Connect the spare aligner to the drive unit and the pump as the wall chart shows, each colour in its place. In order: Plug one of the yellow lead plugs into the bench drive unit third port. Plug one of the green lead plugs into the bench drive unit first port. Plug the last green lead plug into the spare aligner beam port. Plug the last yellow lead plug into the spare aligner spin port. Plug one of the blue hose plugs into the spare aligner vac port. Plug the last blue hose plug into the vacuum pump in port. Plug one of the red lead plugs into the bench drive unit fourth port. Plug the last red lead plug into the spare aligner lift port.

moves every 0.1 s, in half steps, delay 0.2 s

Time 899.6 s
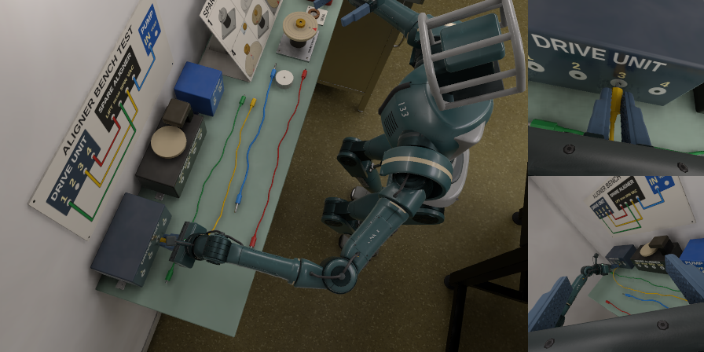C568 R541711443418513444453539579110e580764517 L434795316426563522528500596013e549768293

L486498502
L484498502
L480498504
L478498504
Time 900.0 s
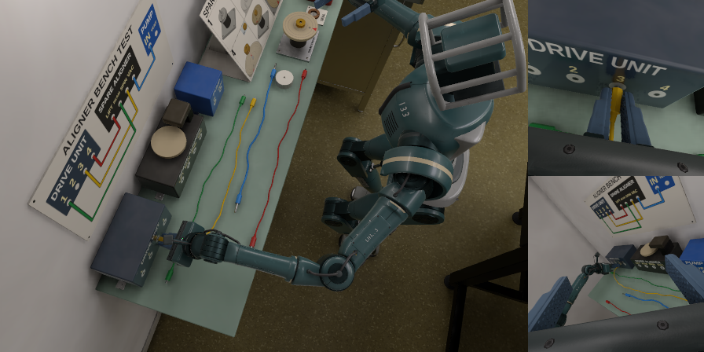C568 R542711443418513444453539579110e580764517 L433795317427564522529500596013e547768295

L482496504
hold
hold
L494498498
L502498496
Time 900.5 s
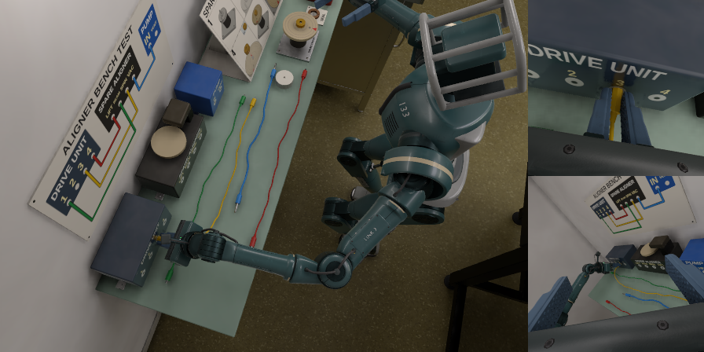C568 R542711443418513444453539579110e580764517 L432795317427565522529500596013e545768296

L504498496
hold
hold
L502498498500500500516
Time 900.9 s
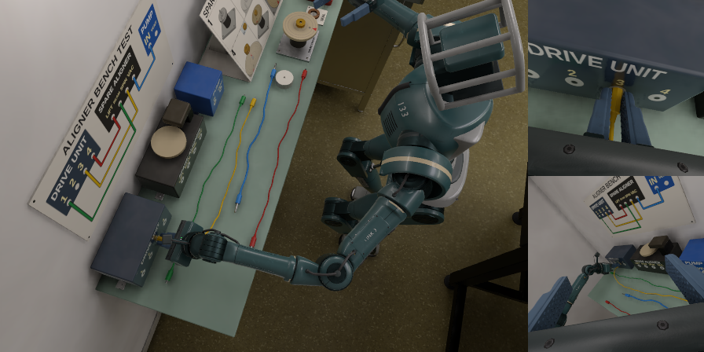C568 R541711443418513444453539579110e580764517 L432795317426563522529500596013e547768295

L500498498
hold
hold
hold
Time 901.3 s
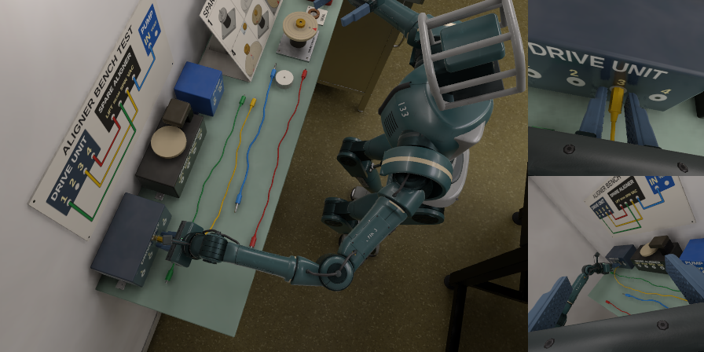C568 R541711443418513444453539579110e580764517 L432795317425563522528500596027e547768295

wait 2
L518484494500498500500
L536468488500494500500
L544464482500482500500
L542474480500472498529
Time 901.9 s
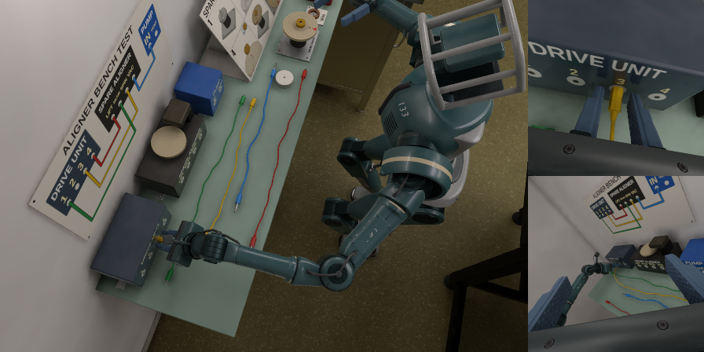C568 R541711443418513444453539579110e580764517 L434794316425563522528500596029e548768294

L532488482500464498500
L524500484500462498500
L520506486500462498500
L518506486500462498500
